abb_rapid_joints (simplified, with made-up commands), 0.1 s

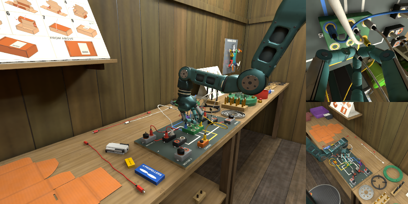R joints -5 13 87 7 -95 126, 429 -19 74, -25 -45 -86, -43 -74 51, 8, tips 0 -13 150, 10 6 150, -11 6 150. Torso joints 764. Base. Camera 19 689 396, 69 -68 -27, -71 -71 -3
MoveAbsJ [-4.8,13.4,87.2,7.5,-94.8,125.6], v10, fine, tool0;
g_MoveTo 7.5;
Set_thumb [0.0,-12.6,150.3];
Set_index [9.7,5.6,150.1];
Set_middle [-10.7,6.2,150.4];
Set_torso [764.5];
Set_base [0.0,0.0,0.0];

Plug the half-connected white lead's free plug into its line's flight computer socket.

MoveAbsJ [-5.9,14.5,84.7,5.5,-94.6,126.3], v100, fine, tool0;
g_MoveTo 31.5;
Set_thumb [0.0,16.0,130.4];
Set_index [-24.8,-14.1,117.8];
Set_middle [24.9,-14.0,117.4];
Set_base [0.2,0.0,0.0];
